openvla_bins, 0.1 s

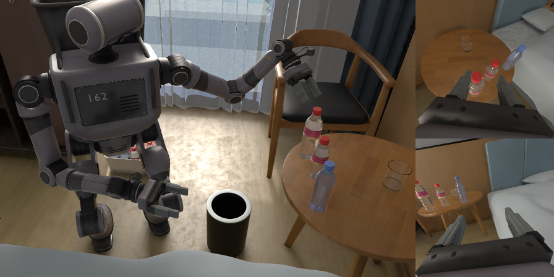R -88 200 1132, 97 20 -16, -25 58 -78, 88. L 375 -154 1311, 48 87 -11, -78 36 -51, 58. Camera 1533, 2 -80 -60

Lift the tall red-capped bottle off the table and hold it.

128 128 128 128 128 128 239 128 124 133 128 125 126 157
